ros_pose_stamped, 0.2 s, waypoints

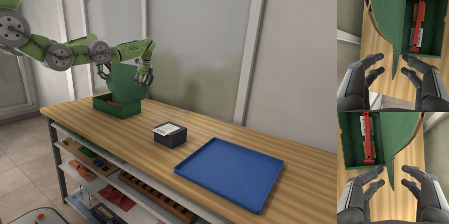R 750 -164 195, 21 33 -92, 98 -8 19, 40, tips 18 -28 146, 18 28 147, -18 28 146, -18 -28 146. L 755 178 196, 20 -34 -92, -98 -6 -19, 40, tips 19 28 146, 18 -28 147, -18 -28 147, -18 28 147. Base. Camera -180 -1052 508, 75 56 -36, 61 -79 3
right_pose: {position: {x: 0.7500, y: -0.1643, z: 0.1952}, orientation: {x: -0.708, y: -0.677, z: -0.194, w: 0.050}}
right_gripper: {position: 0.0396}
right_thumb: {thumb_x: 0.0183, thumb_y: -0.0279, thumb_z: 0.1464}
right_index: {index_x: 0.0184, index_y: 0.0276, index_z: 0.1467}
right_middle: {middle_x: -0.0184, middle_y: 0.0277, middle_z: 0.1465}
right_ring: {ring_x: -0.0184, ring_y: -0.0280, ring_z: 0.1465}
left_pose: {position: {x: 0.7546, y: 0.1778, z: 0.1959}, orientation: {x: 0.703, y: -0.683, z: 0.192, w: 0.053}}
left_gripper: {position: 0.0402}
left_thumb: {thumb_x: 0.0187, thumb_y: 0.0279, thumb_z: 0.1465}
left_index: {index_x: 0.0184, index_y: -0.0282, index_z: 0.1467}
left_middle: {middle_x: -0.0184, middle_y: -0.0276, middle_z: 0.1467}
left_ring: {ring_x: -0.0184, ring_y: 0.0277, ring_z: 0.1467}
base: {forward: 0.0000, left: 0.0000, turn_left: 0.000}

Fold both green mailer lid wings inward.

right_pose: {position: {x: 0.7495, y: -0.1640, z: 0.1961}, orientation: {x: -0.708, y: -0.677, z: -0.194, w: 0.050}}
right_gripper: {position: 0.0401}
right_thumb: {thumb_x: 0.0183, thumb_y: -0.0285, thumb_z: 0.1468}
right_index: {index_x: 0.0184, index_y: 0.0280, index_z: 0.1467}
right_middle: {middle_x: -0.0184, middle_y: 0.0281, middle_z: 0.1465}
right_ring: {ring_x: -0.0184, ring_y: -0.0284, ring_z: 0.1465}
left_pose: {position: {x: 0.7549, y: 0.1777, z: 0.1958}, orientation: {x: 0.703, y: -0.683, z: 0.193, w: 0.053}}
left_gripper: {position: 0.0403}
left_thumb: {thumb_x: 0.0187, thumb_y: 0.0280, thumb_z: 0.1464}
left_index: {index_x: 0.0184, index_y: -0.0283, index_z: 0.1467}
left_middle: {middle_x: -0.0184, middle_y: -0.0277, middle_z: 0.1467}
left_ring: {ring_x: -0.0184, ring_y: 0.0278, ring_z: 0.1466}
base: {forward: 0.0001, left: 0.0000, turn_left: 0.000}
